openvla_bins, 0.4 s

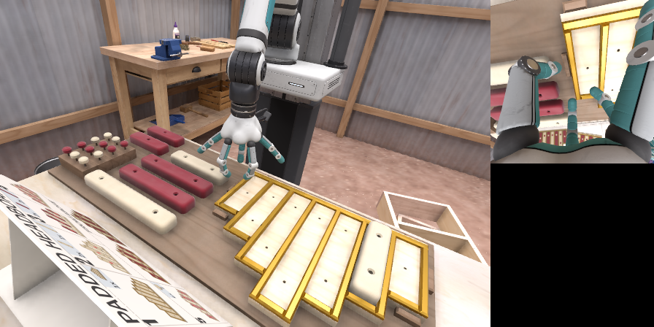R -17 7 673, -8 84 53, -10 53 -84, 66, tips 0 -41 146, 112 -37 129, 24 33 147, -24 33 147, -113 -37 129. Base. Camera 474, 9 -84 -54

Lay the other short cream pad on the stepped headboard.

68 99 164 123 177 160 106 128 128 128 128 128 128 128 128 128 128 128 128 128 128 128 128 128 128
